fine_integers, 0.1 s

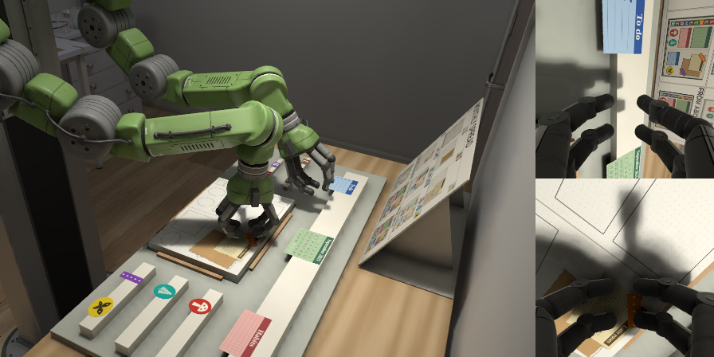R 518 15 39, -5 -5 -100, 78 62 -7, 16, tips 19 -16 131, 18 16 131, -18 16 131, -18 -16 130. L 613 203 87, 58 0 -82, 82 1 58, 23, tips 19 20 147, 18 -19 147, -18 -19 147, -18 20 147. Base. Camera 868 -663 657, -35 77 -53, 90 43 5
51846,1455,3888,-13494,-28042,1047,1598,1869,-1628,13100,1842,1571,13056,-1842,1578,13058,-1842,-1632,13029,61253,20263,8705,18625,18809,5936,2326,1857,1995,14660,1842,-1931,14697,-1842,-1944,14663,-1842,1976,14690,0,0,0

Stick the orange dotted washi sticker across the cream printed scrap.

51759,1451,3319,-13442,-27962,1136,1565,1868,-1622,13100,1842,1529,13091,-1842,1591,13056,-1842,-1661,13039,61260,20267,8696,18626,18808,5932,2303,1855,1994,14695,1842,-1956,14704,-1842,-1965,14679,-1842,1939,14700,0,0,1
